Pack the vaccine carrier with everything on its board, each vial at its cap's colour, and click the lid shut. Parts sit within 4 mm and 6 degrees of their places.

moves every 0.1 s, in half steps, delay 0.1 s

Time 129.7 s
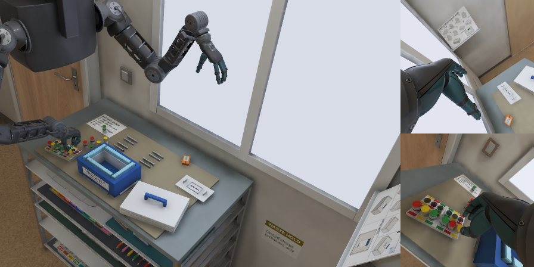C537 R382795594498600503546498589027t515526624i524568626m506568625r490541561e336705498 L531686594500600500422500563096t515512623i521394624m504394625r487393622e475711644

R548502600498516500500e524574577
R553502609498518498500e528574589
R555502609498520498500e527570599
R553502609498520498500
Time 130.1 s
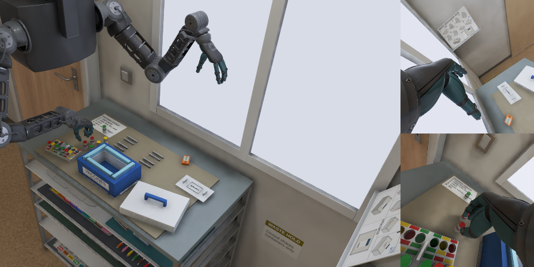C537 R390795613498600502555499584028t515525624i524568626m506568625r490540565e340720514 L531685594500600500422500563096t515512623i521394624m504394625r487393622e475711644

R555502609498518498500
R553502607498518498500
R550502602498518498500
R538500579498514498500e523518585
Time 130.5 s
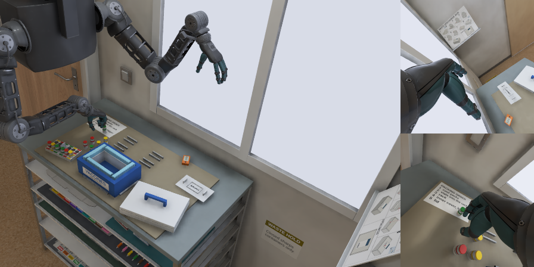C537 R403796638499600501568500574028t515525624i524568626m506568625r490540566e346731537 L531685594500600500422500563096t515512623i521394624m504394625r487393622e475711644

R526500551500510498500
R514500522
hold
hold
